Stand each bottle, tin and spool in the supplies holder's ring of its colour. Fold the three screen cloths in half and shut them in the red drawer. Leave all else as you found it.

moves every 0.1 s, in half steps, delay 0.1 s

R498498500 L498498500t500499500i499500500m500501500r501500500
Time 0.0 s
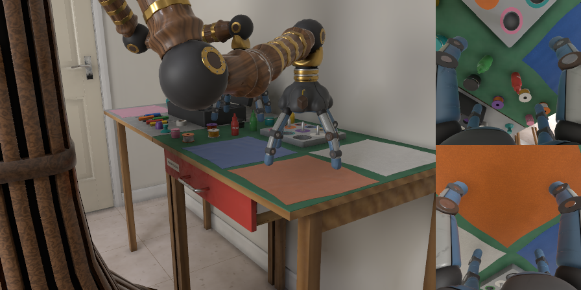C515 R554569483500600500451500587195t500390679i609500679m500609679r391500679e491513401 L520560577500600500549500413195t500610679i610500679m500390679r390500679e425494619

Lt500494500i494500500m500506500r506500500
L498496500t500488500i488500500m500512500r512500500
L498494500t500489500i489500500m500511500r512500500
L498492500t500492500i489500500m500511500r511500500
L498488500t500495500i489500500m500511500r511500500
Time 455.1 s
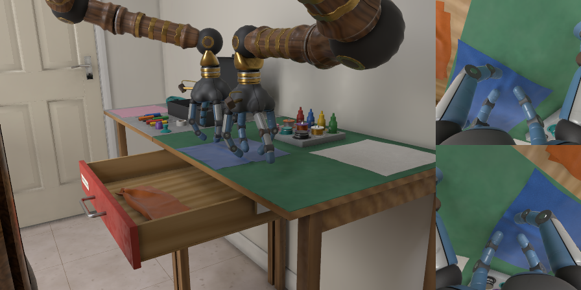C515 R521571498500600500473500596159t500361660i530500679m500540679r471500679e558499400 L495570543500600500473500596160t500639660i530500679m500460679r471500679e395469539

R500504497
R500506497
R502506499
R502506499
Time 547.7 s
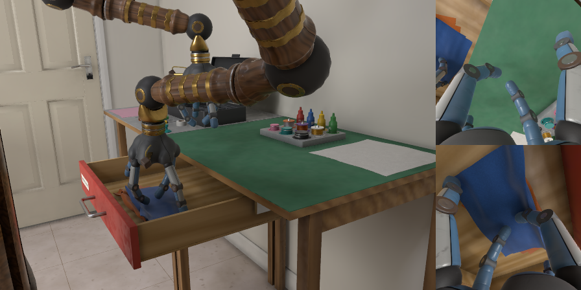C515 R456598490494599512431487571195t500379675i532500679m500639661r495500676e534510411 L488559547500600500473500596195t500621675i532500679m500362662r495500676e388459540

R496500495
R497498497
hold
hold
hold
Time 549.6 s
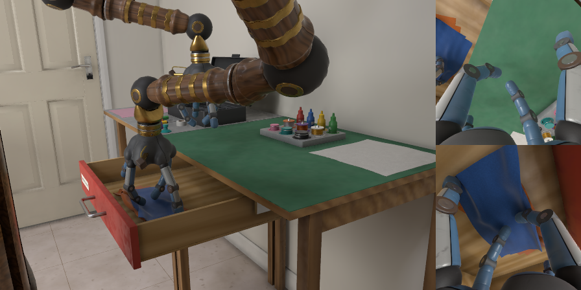C515 R454598489494599512431487571195t500379675i532500679m500639661r495500676e533510411 L488559547500600500473500596195t500621675i532500679m500362662r495500676e388459540

R500492497
R500490497
R500488497
hold
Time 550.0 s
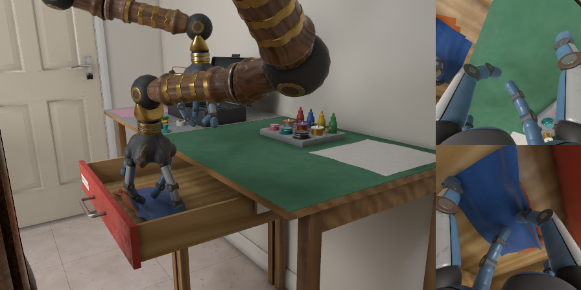C515 R454598489494599512431487571195t500380675i532500679m500639661r495500676e534510411 L488559548500600500473500596195t500621675i532500679m500362662r495500676e388459540

hold
R499498498
hold
hold
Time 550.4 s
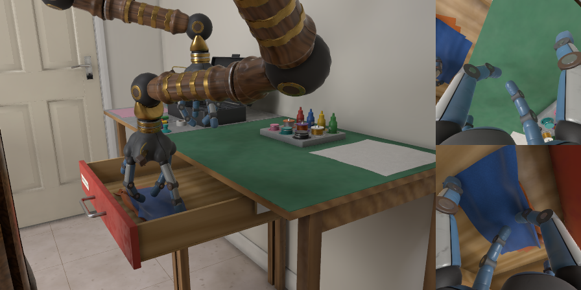C515 R454596489493599512431487571195t500380675i532500679m500639661r495500676e534510411 L488559547500600500473500596195t500621675i532500679m500362662r495500676e388459540

R500498497
R500496497
R503494497499502498500
R503492497497506497500
R502490499495512497500
R503488497492518494500
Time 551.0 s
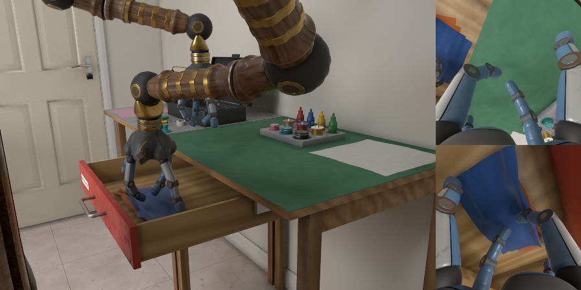C515 R454595489495599511433488573195t500380675i532500679m500639661r495500676e534509412 L488559547500600500473500596195t500621675i532500679m500362662r495500676e388459540

R506486498488522492500
R507486499488524492500
R512490498488526492500
R510494497490524490500
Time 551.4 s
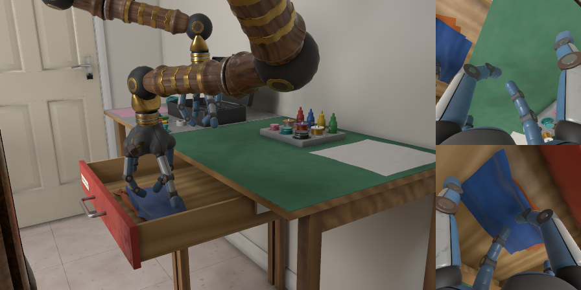C515 R456593489501600504445497583195t500380675i532500679m500639661r495500676e530508415 L488559548500600500473500596195t500621675i532500679m500362662r495500676e388459540

R512496495490524490500
R513496497488524492500
R513498497488524492500e475488520
R513500497488524492500
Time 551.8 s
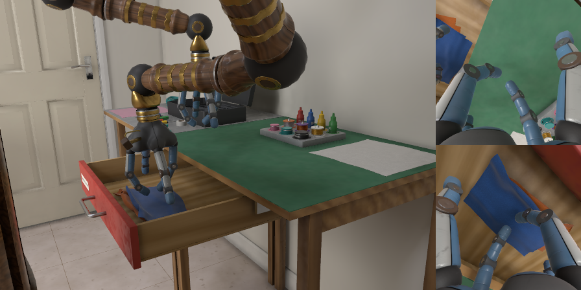C515 R459592488507600494462508592195t500380675i532500679m500639661r495500676e525507418 L488559547500600500473500596195t500621675i532500679m500362662r495500676e388459540

R513502497487524490500
R510504497488524492500
R509508498491520492500
R506512498495514494500
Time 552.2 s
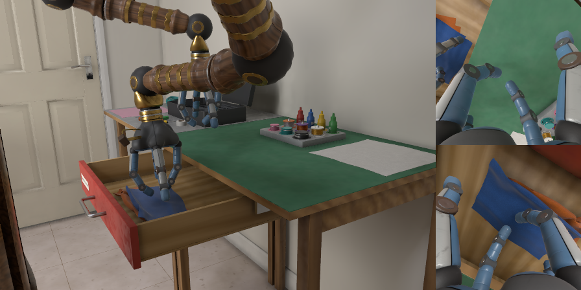C515 R461593488510598483478518596195t500380675i532500679m500639661r495500676e520506421 L488559548500600500473500596195t500621675i532500679m500362662r495500676e388459540

R504512499
R504510499
R502510499500500500500
R500508497
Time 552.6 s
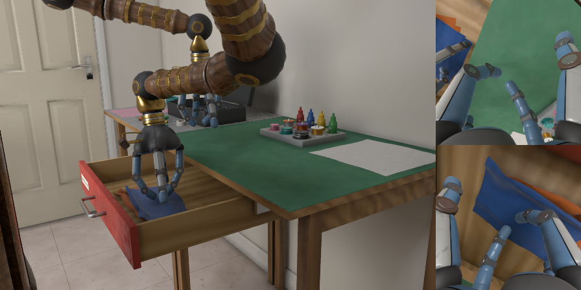C515 R463596488512597479487522597195t500380675i532500679m500639661r495500676e518506422 L488559547500600500473500596195t500621675i532500679m500362662r495500676e388459540

R500504497
R502502499
hold
hold
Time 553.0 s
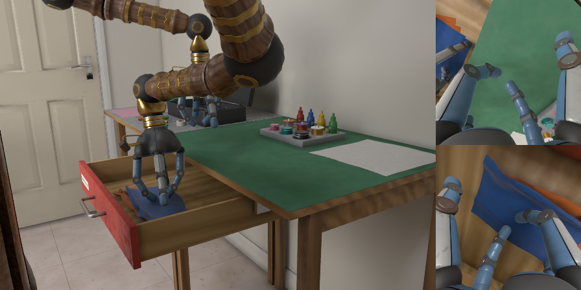C515 R463597488512597479488523597195t500380675i532500679m500639661r495500676e517507422 L488559548500600500473500596195t500621675i532500679m500362662r495500676e388459540

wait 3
R500500497
R500502497
R500504497
hold
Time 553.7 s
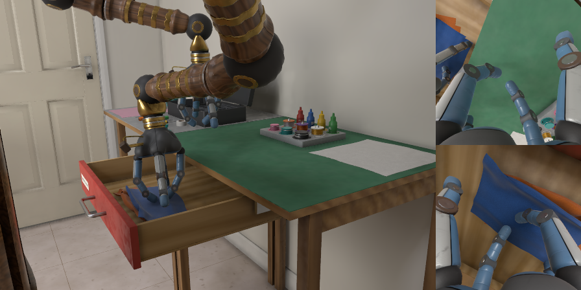C515 R463598488512597479487523597195t500380675i532500679m500639661r495500676e517507422 L488559547500600500473500596195t500621675i532500679m500362662r495500676e388459540

R500502497
hold
hold
hold
hold
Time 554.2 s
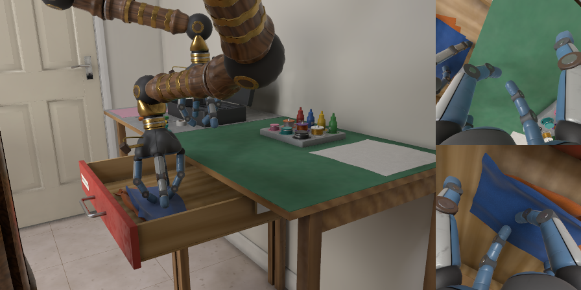C515 R463598488512597480487522597195t500380675i532500679m500639661r495500676e517507422 L488559547500600500473500596195t500621675i532500679m500362662r495500676e388459540

R497500497
R495500497
R492500496
R491500495
R491500495
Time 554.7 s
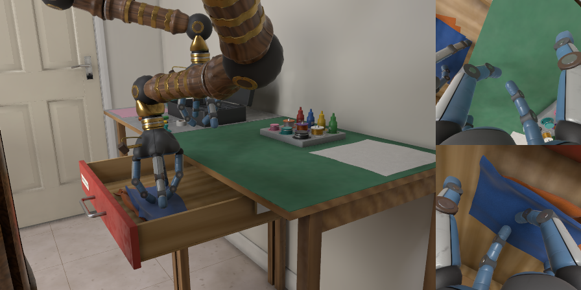C515 R462598488512597480488522597195t500380675i532500679m500640661r495500676e517507422 L488559547500600500473500596195t500621675i532500679m500362662r495500676e388459540

R491500495
R491500495
R489498493
R491498495
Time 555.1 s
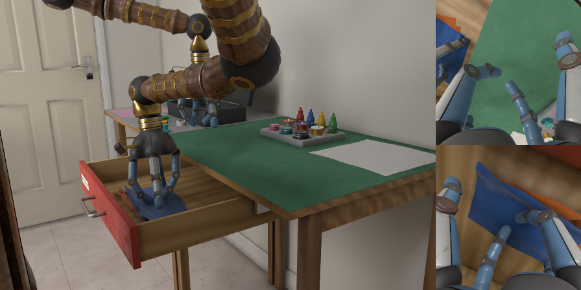C515 R460598488512597480488522597195t500380675i532500679m500640661r495500676e515508422 L488559547500600500473500596195t500621675i532500679m500362662r495500676e388459540

R493500495
hold
R497500497
hold
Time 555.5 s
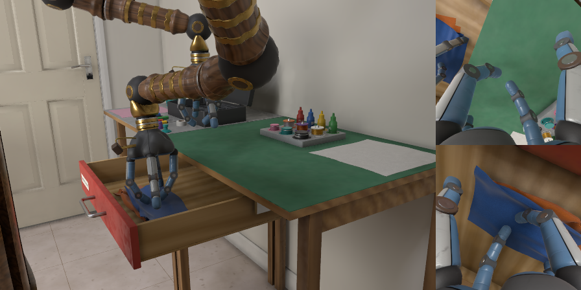C515 R458598487512597480488522597195t500380675i532500679m500640661r495500676e515508422 L488559547500600500473500596195t500621675i532500679m500362662r495500676e388459540

hold
hold
hold
hold
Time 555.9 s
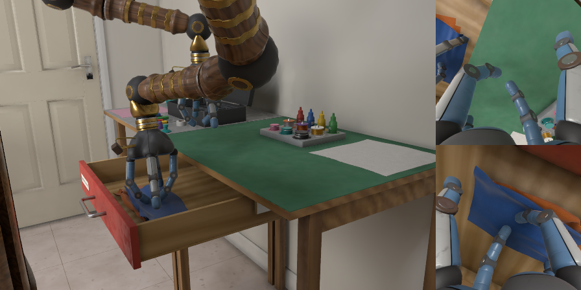C515 R458598487512597480488522597195t500380675i532500679m500640661r495500676e515508422 L488559547500600500473500596195t500621675i532500679m500362662r495500676e388459540

R500494497
R500488497
R500482497e500486510
R500478497
R502476499
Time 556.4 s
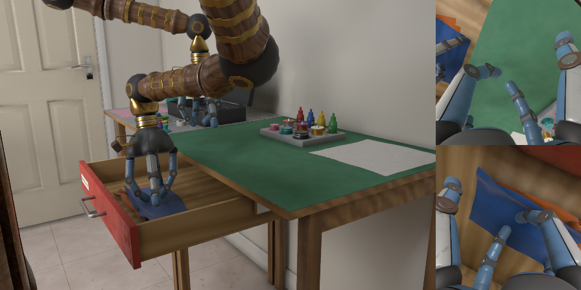C515 R458596487512597479487522597195t500380675i532500679m500639661r495500676e515507423 L488559548500600500473500596195t500621675i532500679m500362662r495500676e388459540

R500478497
R500486497
R500494497
hold
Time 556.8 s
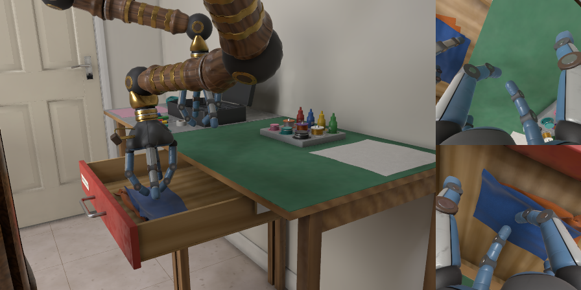C515 R458592487512597479487522597195t500380675i532500679m500639661r495500676e517505423 L488559547500600500473500596195t500621675i532500679m500362662r495500676e388459540

hold
Rt500506501m500497502r495500501
Rm500490507
Rt500507502m500489507r495500501
Rt500507502m500489507r495500501
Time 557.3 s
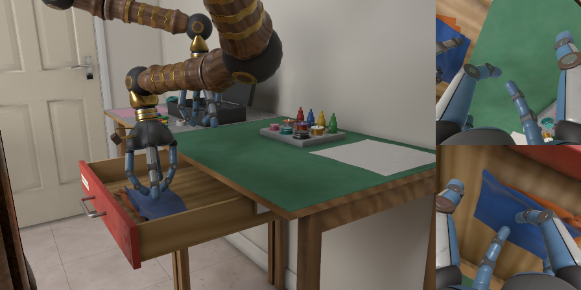C515 R458592487512597479487523597195t500386677i532500679m500634665r491500677e516505423 L488559547500600500473500596195t500621675i532500679m500362662r495500676e388459540

Rm500488506r495500501
Rm500488506r495500501
Rm500488506r495500500
Rm500488505r495500500
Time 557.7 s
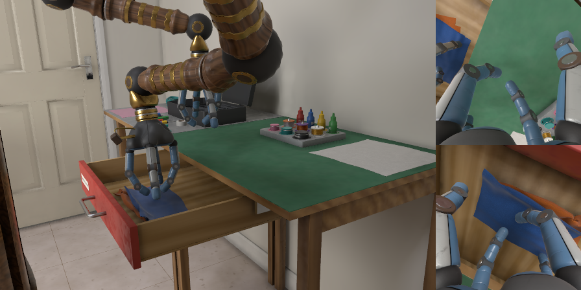C515 R458592487512597479487523597195t500392678i532500679m500619673r485500678e516505423 L488559547500600500473500596195t500621675i532500679m500362662r495500676e388459540

Rm500488505r495500500
Rm500490504r495500500
Rm500492502r495500500
Rr494500501
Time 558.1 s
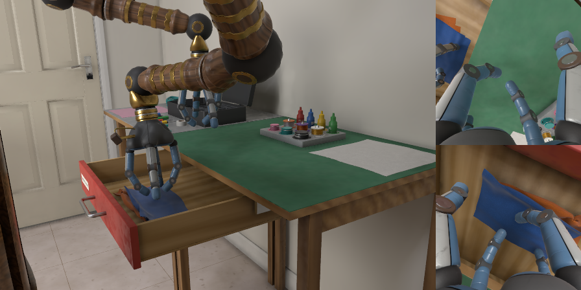C515 R458592487512597479487523597195t500392678i532500679m500606678r480500677e516505423 L488559547500600500473500596195t500621675i532500679m500362662r495500676e388459540

Rr493500501
R500494497r493500502
R502488496r495500501
R505478493
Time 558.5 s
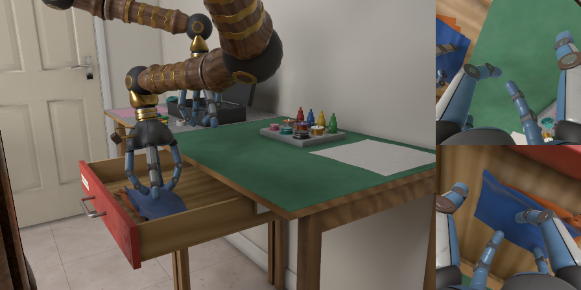C515 R458591487512597479487523597191t500392678i532500679m500602679r472500679e517505423 L488559548500600500473500596195t500621675i532500679m500362662r495500676e388459540

R506468492
R511458488
R514452483
R521448478500498500500e535486495
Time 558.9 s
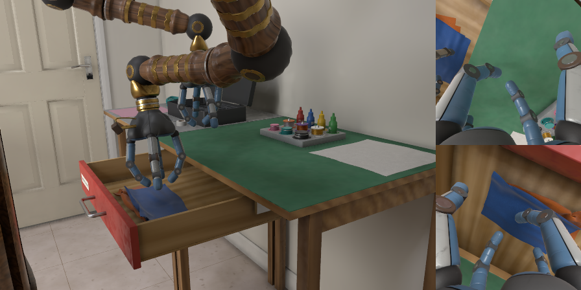C515 R461584485512597479487522597191t500392678i532500679m500602679r470500679e520504423 L488559548500600500473500596195t500621675i532500679m500362662r495500676e388459540

R527446470502496499500e545482492
R538448461503494497500e562468490
R548454455504490499500e577446493
R557464450504488499500e583444484
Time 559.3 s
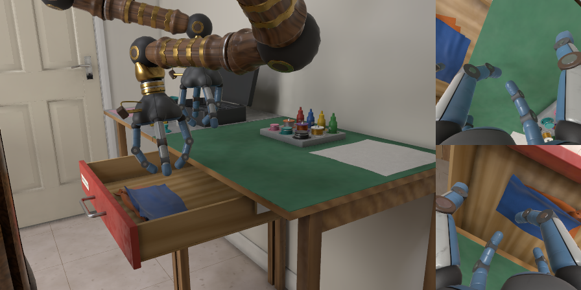C515 R467573479513598483484519597191t500392678i532500679m500602679r470500679e532500420 L488559547500600500473500596195t500621675i532500679m500362662r495500676e388459540

R566472448504490499500e578464469
R573476453506490498500
R578480459505488496500
R580488465503488497500
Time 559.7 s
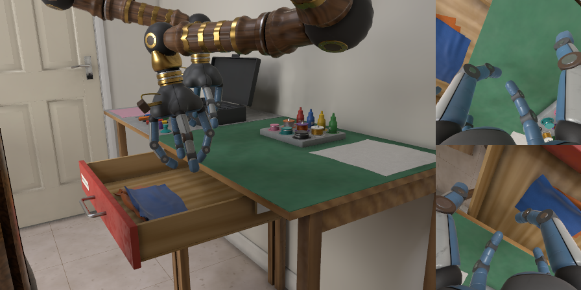C515 R482567468516598490475514596191t500392678i532500679m500602679r470500679e551492412 L488559547500600500473500596195t500621675i532500679m500362662r495500676e388459540

R582492471506490498500e562484446
R585494474506490498500e562476446
R585494477506488498500
R586494481506488498500
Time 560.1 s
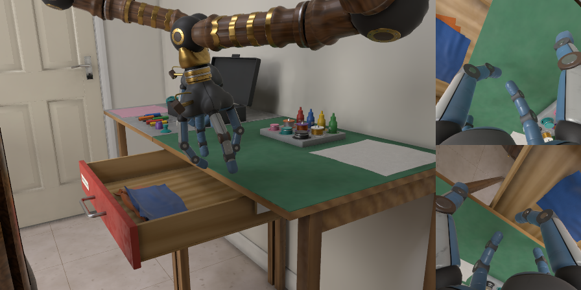C515 R501565462518598496467509594191t500392678i532500679m500602679r470500679e565488399 L488559547500600500473500596195t500621675i532500679m500362662r495500676e387459540

R585496487506488498500
R586498497506490498500
R586498507507490496500e539472453
R584498517507490496500e532472461
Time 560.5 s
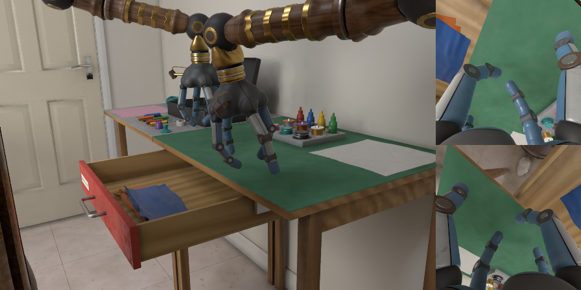C515 R520565461519598503459505591191t500392678i532500679m500602679r470500679e576484385 L488559547500600500473500596195t500621675i532500679m500362662r495500676e387459540

R582500524509488498500e523494458
R581502529509488498500e517504460
R581502529506490498500e516494472
R578500532506494498500e513486481
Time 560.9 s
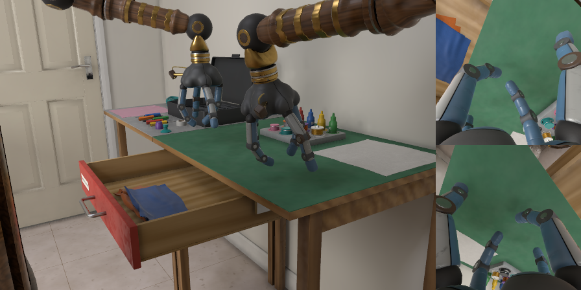C515 R536565466520597509452502588191t500392678i532500679m500602679r470500679e582481375 L488559548500600500473500596195t500621675i532500679m500362662r495500676e387459540

R579500533e508490488
R579500533e506488495
R578502532e504486502
R576502533
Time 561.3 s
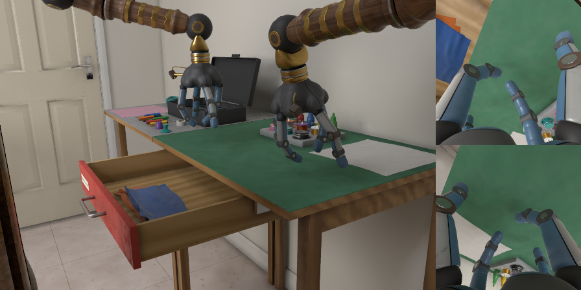C515 R556566474521597512449500586191t500392678i532500679m500602679r470500679e584478372 L488559547500600500473500596195t500621675i532500679m500362662r495500676e387459540

R572504531
R565506529
R560506529502498499500
R553506526
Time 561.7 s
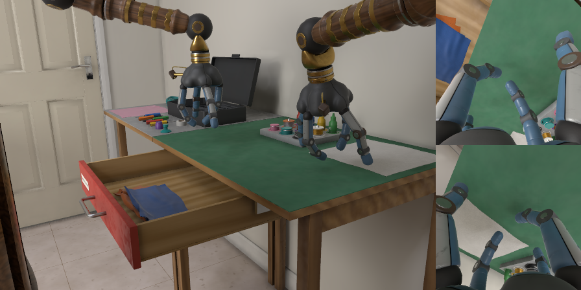C515 R572567481521597512449500586191t500392678i532500679m500602679r470500679e584477374 L488559547500600500473500596195t500621675i532500679m500362662r495500676e387459540

R546508522e492500519
R538506518e493498516
R530504514e493502514
R519502508e495502512
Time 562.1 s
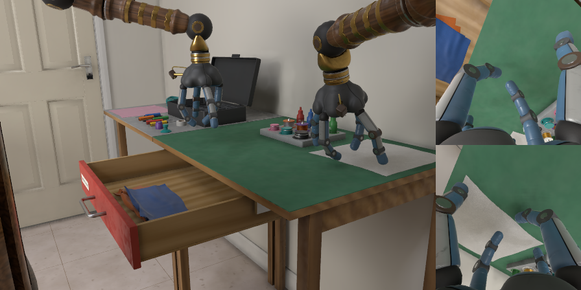C515 R582569487521597512449500586191t500392678i532500679m500602679r470500679e583477377 L488559548500600500473500596195t500621675i532500679m500362662r495500676e387459540

R511502504e495502509
hold
hold
R500498497
hold
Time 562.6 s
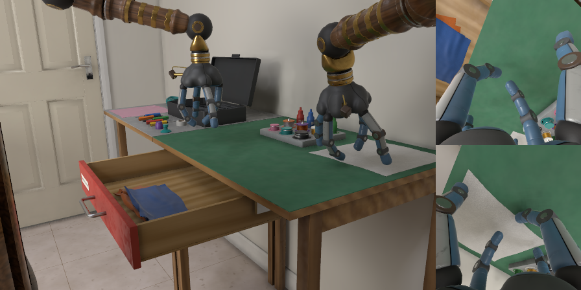C515 R584570488521597512449500586191t500392678i532500679m500602679r470500679e582477378 L488559547500600500473500596195t500621675i532500679m500362662r495500676e387459540

Ri495500500
hold
Ri495500500
Ri495500500
Ri495500500
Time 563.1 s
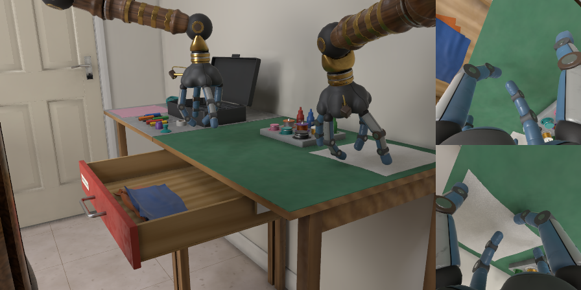C515 R585570488521597512449500586191t500392678i528500679m500602679r470500679e582477378 L488559547500600500473500596195t500621675i532500679m500362662r495500676e387459540

Ri495500500
Ri495500500
Ri495500500
Ri495500500
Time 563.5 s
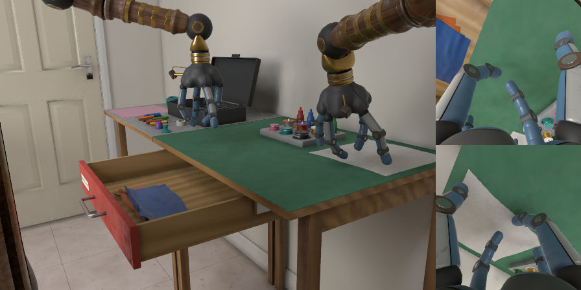C515 R585570488521597512449500586191t500392678i523500679m500602679r470500679e582477378 L488559547500600500473500596195t500621675i532500679m500362662r495500676e387459540

Ri493500499
Ri492500497
Ri491500496
Ri491500496
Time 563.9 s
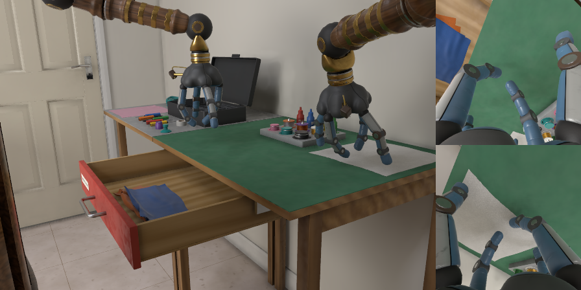C515 R585570488521597512449500586191t500392678i514500679m500602679r470500679e582477378 L488559547500600500473500596195t500621675i532500679m500362662r495500676e387459540

Ri492500497
R499500498i492500496
R499504498
R497508497
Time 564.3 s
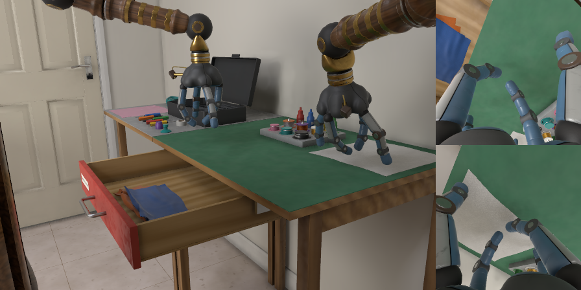C515 R584570488521597512449500586191t500392678i504500674m500602679r470500679e582477378 L488559547500600500473500596195t500621675i532500679m500362662r495500676e387459540

R499508496
R500508497
R499510498
R499510498501500502500
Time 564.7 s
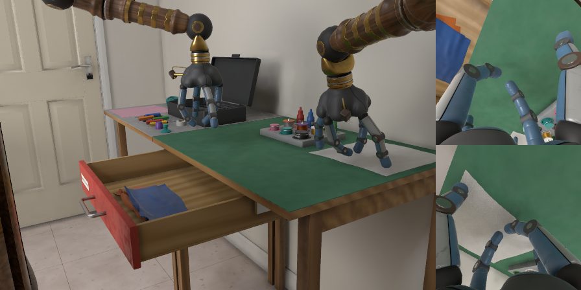C515 R584572488521597512449500586191t500392678i501500672m500602679r470500679e582478378 L488559547500600500473500596195t500621675i532500679m500362662r495500676e387459540

R499510498
R500506497
R499504496
hold
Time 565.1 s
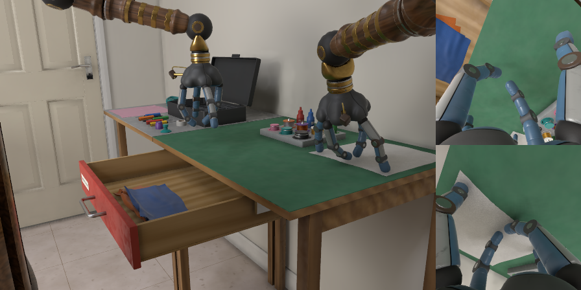C515 R584575488520597513449499586191t500392678i501500672m500602679r470500679e581479378 L488559547500600500473500596195t500621675i532500679m500362662r495500676e387459540

hold
R499500498
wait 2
Rm500501500
R500502497m499502501
Rm499501501
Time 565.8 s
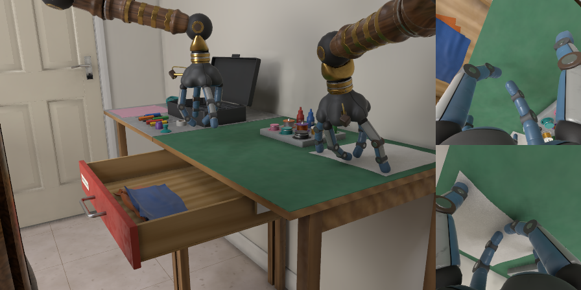C515 R584575488520597513449500586191t500392678i501500672m500602679r470500679e581480378 L488559547500600500473500596195t500621675i532500679m500362662r495500676e387459540

R500504497
R499504498m500501500
Rm500501499
Rm501502498
Rm501504497
hold
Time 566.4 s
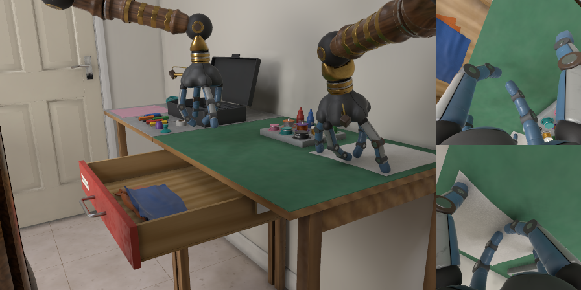C515 R584575488520597513449499586191t500391678i501500672m500602679r470500679e581480378 L488559547500600500473500596195t500621675i532500679m500362662r495500676e387459540

hold
R499502496t500499500m500499501
Rt500501500m500496503
R496502495
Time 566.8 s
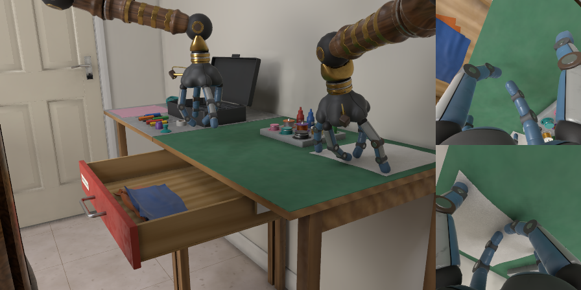C515 R584575488521597512449500586195t500391678i501500672m500605677r470500679e581480379 L488559548500600500473500596195t500621675i532500679m500362662r495500676e387459540

R494504492m500495503
R491504492m501493503
R487504490m503490503
R485504489m505492502
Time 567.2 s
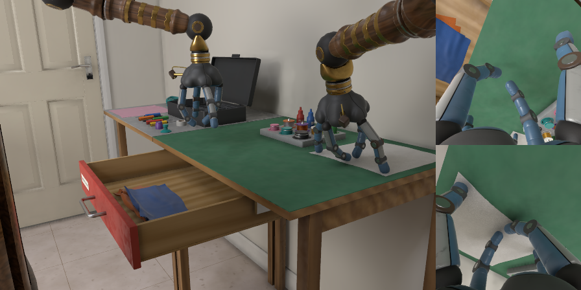C515 R583575488521597513449499586194t500391678i501500672m498604679r470500679e581480378 L488559547500600500473500596195t500621675i532500679m500362662r495500676e387459540

R484504487m508496500
R481506487500500500500m508500499
R480506485m508503497
R477504485t500499500m507504497
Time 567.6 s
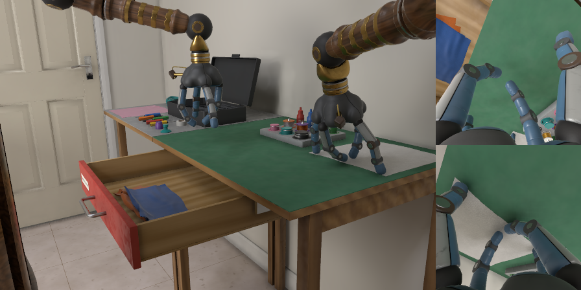C515 R580575486521597514449498586190t500391678i501500672m500601680r470500679e582481376 L488559547500600500473500596195t500621675i532500679m500362662r495500676e387459540

R474504485t500498500m504503498
R477504485t500499501m499501500
R477504485m494498502
R476504483t500500501m492496503
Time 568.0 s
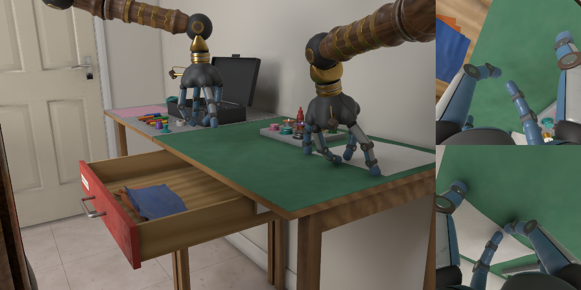C515 R576575484521597514449499586195t500389678i501500672m504605677r470500679e582482375 L488559547500600500473500596195t500621675i532500679m500362662r495500676e387459540

R476504483m492496503
R476504483
R474504485
R474504485
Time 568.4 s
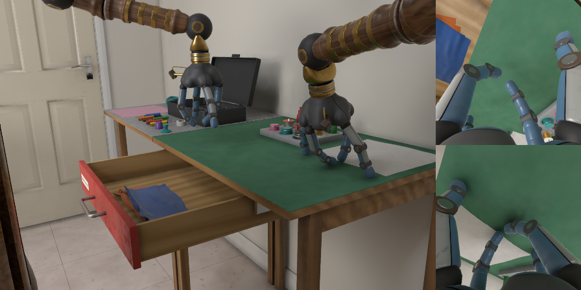C515 R571575481521597513449499586195t500387678i501500672m491604679r470500679e582483373 L488559547500600500473500596195t500621675i532500679m500362662r495500676e387459540

R474504485
R473506483
R473506483
R473504483
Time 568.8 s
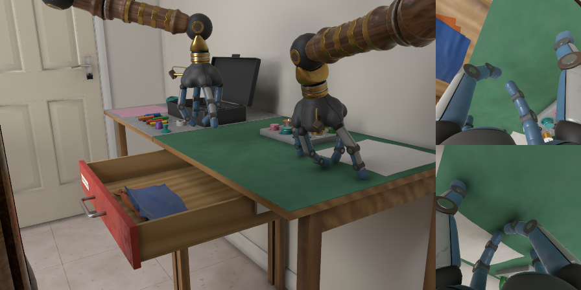C515 R567575479521597514449499586195t500387678i501500672m490603680r470500679e582484372 L488559547500600500473500596195t500621675i532500679m500362662r495500676e387459540

R474504485
R474504485
R476504483
R475504482
